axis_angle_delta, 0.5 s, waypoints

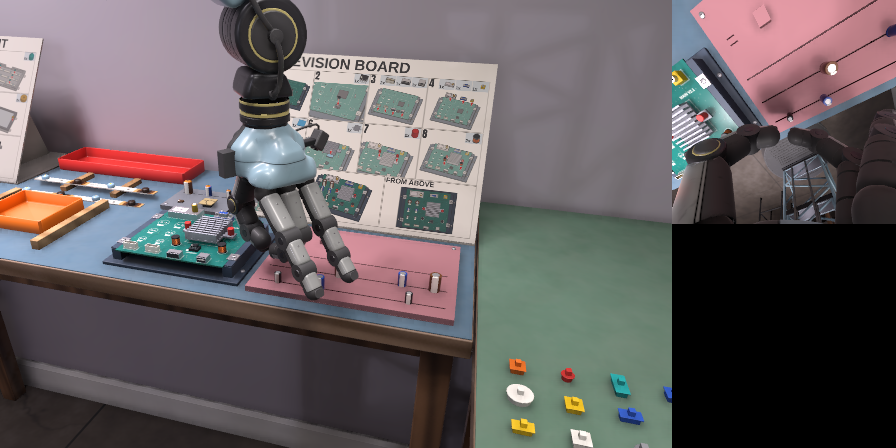R 554 -248 46, 0 0 -100, -61 -79 0, 9, tips 0 -17 158, 30 120 161, 0 15 160, -30 124 157. Camera -27 -426 379, 89 14 -43, 16 -99 2

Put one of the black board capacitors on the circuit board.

position: -0.3 -1.2 -1.7; rotation: -0.02 0.01 1.00 1.7; gripper: 0.9; thumb: 0.0 0.0 0.0; index: 0.0 0.4 -0.5; middle: 0.0 0.0 0.0; ring: 0.0 0.0 0.0
